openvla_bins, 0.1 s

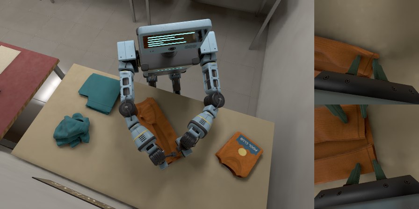R 35 354 1187, 16 38 91, 46 78 -41, 36. L 148 299 1211, -10 50 86, 47 79 -41, 36. Base. Camera 1239, -3 -45 -89

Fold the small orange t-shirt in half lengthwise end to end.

128 128 128 128 128 128 83 128 128 128 128 128 128 83 128 128 128
